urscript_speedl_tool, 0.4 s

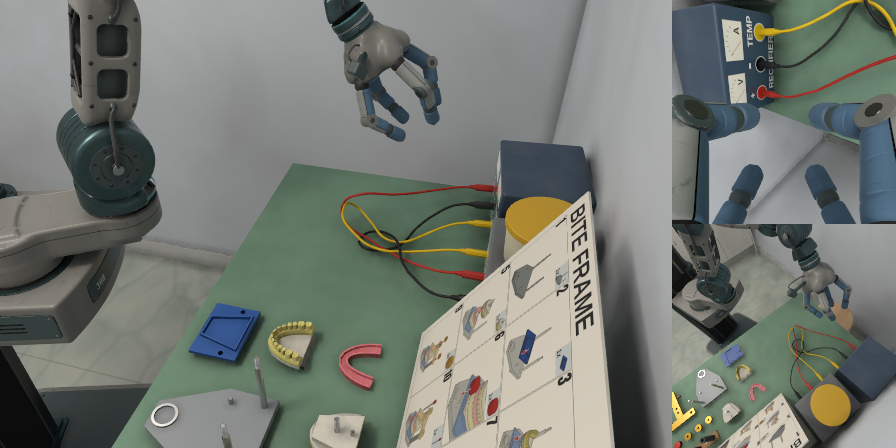R 117 438 832, 57 82 -11, -43 41 80, 64, tips 0 -41 158, 42 0 157, 0 42 157, -41 0 157. Base. Camera 607, -1 62 78, 100 2 0

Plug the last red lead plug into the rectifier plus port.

speedl(in_tool([0.021, 0.020, -0.108, -0.26, 0.25, 0.01]), a=5)
rq_move(154)
set_thumb([0.000, 0.000, 0.000])
set_index([0.000, 0.000, 0.000])
set_middle([0.000, 0.000, 0.000])
set_ring([0.000, 0.000, 0.000])
set_base([0.000, 0.000, 0.000])
